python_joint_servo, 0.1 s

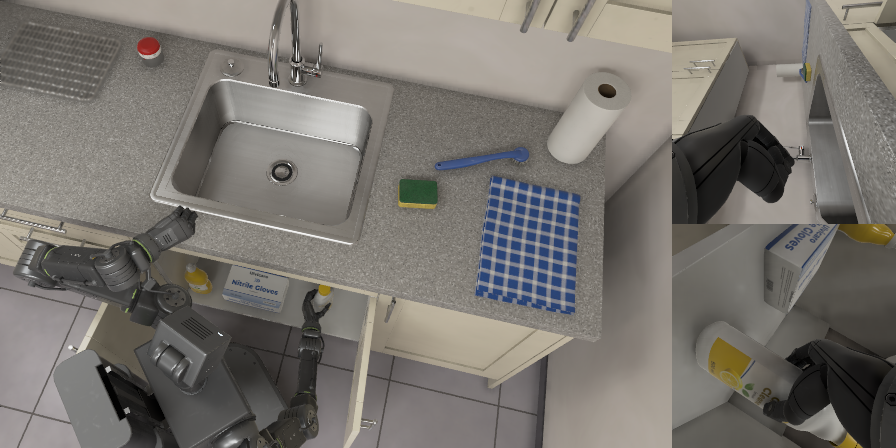R joints 26 -2 -70 49 35 13 -89, 499 162 288, 92 25 -29, -27 96 -3, 40, tips 13 13 104, 18 65 105, 4 65 105, -10 65 102, -23 64 92. L joints 57 141 27 128 117 -76 7, 214 282 1022, 51 66 -55, -86 36 -36, 0, tips 18 -37 68, 15 -40 104, 5 -37 62, -9 -34 55, -19 -33 50. Torso joints 320. Camera 167 -354 2165, 25 35 -90, 85 -53 3
right.servo_j([0.459, -0.038, -1.230, 0.851, 0.617, 0.226, -1.546])
right.gripper.move(0.040)
right.move_thumb(0.013, 0.013, 0.104)
right.move_index(0.018, 0.065, 0.105)
right.move_middle(0.004, 0.065, 0.105)
right.move_ring(-0.010, 0.065, 0.102)
right.move_little(-0.023, 0.064, 0.092)
left.servo_j([0.995, 2.457, 0.473, 2.232, 2.047, -1.326, 0.128])
left.gripper.move(0.000)
left.move_thumb(0.018, -0.037, 0.068)
left.move_index(0.015, -0.040, 0.104)
left.move_middle(0.005, -0.037, 0.062)
left.move_ring(-0.009, -0.034, 0.055)
left.move_little(-0.019, -0.033, 0.050)
torso.move(0.320)

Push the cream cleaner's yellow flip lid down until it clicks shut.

right.servo_j([0.484, -0.043, -1.287, 0.818, 0.711, 0.259, -1.588])
right.gripper.move(0.025)
right.move_thumb(0.012, 0.046, 0.094)
right.move_index(0.017, 0.047, 0.101)
right.move_middle(0.004, 0.056, 0.103)
right.move_ring(-0.010, 0.061, 0.102)
right.move_little(-0.023, 0.062, 0.092)
left.servo_j([0.997, 2.456, 0.473, 2.234, 2.047, -1.327, 0.128])
left.move_thumb(0.018, -0.038, 0.068)
left.move_index(0.015, -0.040, 0.105)
left.move_middle(0.005, -0.037, 0.063)
left.move_little(-0.019, -0.033, 0.051)
